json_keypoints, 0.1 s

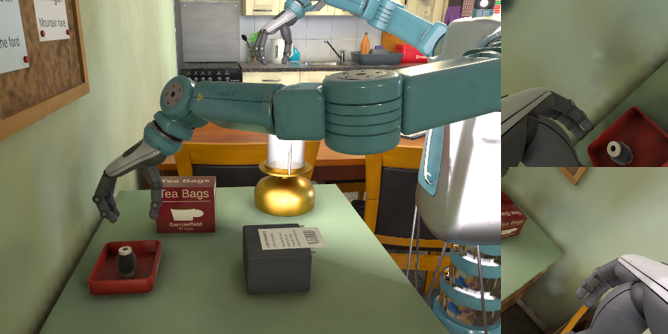R 545 -264 344, 0 0 -100, 91 42 0, 44, tips 15 17 125, 24 76 125, 7 76 126. L 672 361 131, 1 0 -100, -95 -31 -1, 52, tips 15 -13 124, 24 -80 126, 6 -80 126. Base. Camera 312 959 441, 23 -92 -32, -97 -24 0
{"right": {"points": [545.8, -263.4, 464.4, 516.4, -277.2, 344.5, 574.5, -250.0, 344.3], "thumb": [14.7, 17.3, 124.6], "index": [24.1, 76.5, 125.4], "middle": [6.6, 76.4, 125.6]}, "left": {"points": [670.8, 360.9, 250.7, 637.6, 350.1, 130.4, 706.0, 372.3, 131.1], "thumb": [15.0, -13.1, 124.5], "index": [23.7, -80.3, 125.6], "middle": [6.4, -80.0, 125.6]}, "base": [0.0, 0.0, 0.000]}

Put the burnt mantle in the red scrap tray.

{"right": {"points": [545.8, -263.2, 464.3, 516.4, -277.1, 344.5, 574.7, -249.8, 344.2], "thumb": [14.8, 17.1, 124.6], "index": [24.0, 76.6, 125.4]}, "left": {"points": [644.1, 355.4, 295.8, 610.0, 344.1, 175.7, 678.5, 366.4, 175.8], "thumb": [15.1, -13.0, 124.4], "index": [23.6, -80.8, 125.5]}}
